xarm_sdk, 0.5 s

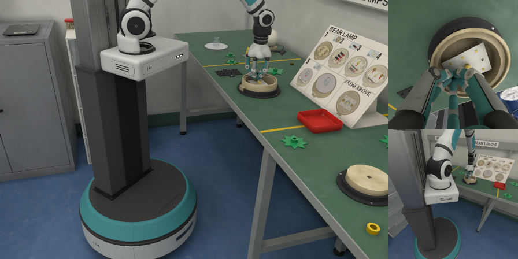R 421 371 852, 0 0 -100, -52 -86 0, 9, tips 0 -13 146, 12 -4 147, 7 10 147, -7 11 147, -12 -3 146. Base. Camera 971 -931 1387, -48 71 -51, 82 57 2
arm.set_servo_cartesian([421.1, 371.3, 852.4, 179.9, 0.2, -31.2])
arm.set_gripper_position(49)
arm.move_thumb(0.0, -12.6, 146.3)
arm.move_index(11.6, -3.7, 146.7)
arm.move_middle(6.7, 10.3, 146.7)
arm.move_ring(-7.4, 10.6, 147.2)
arm.move_little(-11.8, -3.2, 146.4)
base.move(0.0, 0.0, 0.0)

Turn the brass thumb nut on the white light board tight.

arm.set_servo_cartesian([421.0, 371.4, 855.0, 179.8, 0.2, -27.9])
arm.set_gripper_position(34)
arm.move_thumb(0.0, -12.0, 145.9)
arm.move_index(10.9, -3.3, 145.6)
arm.move_middle(5.0, 9.7, 145.7)
arm.move_ring(-6.6, 9.6, 146.9)
arm.move_little(-9.1, -3.4, 145.4)
